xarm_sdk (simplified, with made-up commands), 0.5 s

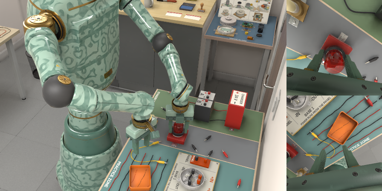R 443 -226 126, -1 0 -100, -26 -97 0, 45. L 489 7 44, 0 1 -100, 89 45 1, 54. Base. Camera 881 -988 1046, -39 69 -61, 87 49 0
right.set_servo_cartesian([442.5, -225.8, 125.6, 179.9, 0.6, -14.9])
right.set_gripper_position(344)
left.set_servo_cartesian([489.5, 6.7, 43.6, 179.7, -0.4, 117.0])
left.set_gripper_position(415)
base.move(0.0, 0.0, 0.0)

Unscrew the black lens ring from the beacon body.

right.set_servo_cartesian([442.3, -225.8, 125.7, 179.9, 0.6, -14.9])
left.set_servo_cartesian([489.2, 6.2, 45.6, 179.8, -0.2, 158.1])
left.set_gripper_position(379)
